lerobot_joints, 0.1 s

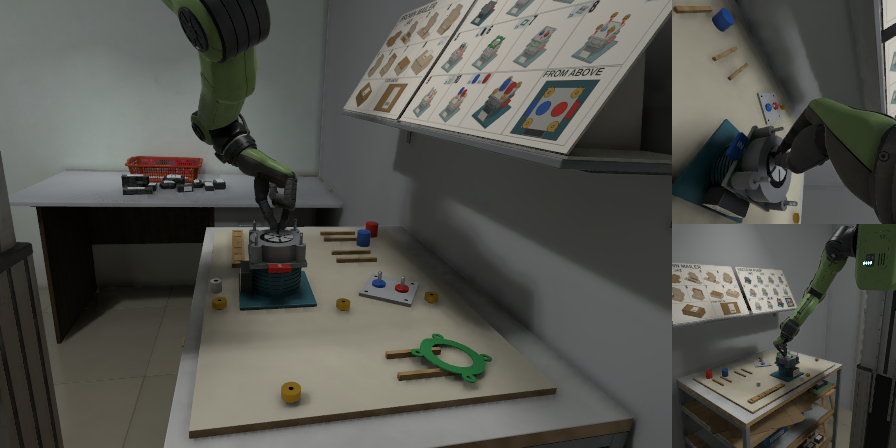R joints -44 44 112 -100 98, 85 -474 959, -49 -10 -87, 8 -99 7, 0, tips 15 40 124, 16 54 126, 7 44 65, -10 42 57. Torso joints 932. Base. Camera -651 -492 1193, 95 -12 -30, -10 -99 7
{"j1.pos": -43.7, "j2.pos": 43.9, "j3.pos": 112.0, "j4.pos": -100.3, "j5.pos": 98.1, "grip.pos": 0, "thumb_x.pos": 14.9, "thumb_y.pos": 39.7, "thumb_z.pos": 124.4, "index_x.pos": 16.3, "index_y.pos": 53.9, "index_z.pos": 125.7, "middle_x.pos": 6.5, "middle_y.pos": 44.4, "middle_z.pos": 64.7, "ring_x.pos": -9.9, "ring_y.pos": 42.0, "ring_z.pos": 57.4, "t1.pos": 931.6, "forward.pos": 0.0, "left.pos": 0.0, "turn_left.pos": 0.0}

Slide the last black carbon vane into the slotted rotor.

{"j1.pos": -43.7, "j2.pos": 43.8, "j3.pos": 111.6, "j4.pos": -99.9, "j5.pos": 98.1, "grip.pos": 0, "thumb_x.pos": 16.0, "thumb_y.pos": 48.5, "thumb_z.pos": 121.6, "index_x.pos": 17.5, "index_y.pos": 45.3, "index_z.pos": 122.8, "middle_x.pos": 6.5, "middle_y.pos": 44.5, "middle_z.pos": 64.6, "ring_x.pos": -9.8, "ring_y.pos": 42.1, "ring_z.pos": 57.3, "t1.pos": 931.6, "forward.pos": 0.0, "left.pos": 0.0, "turn_left.pos": 0.0}
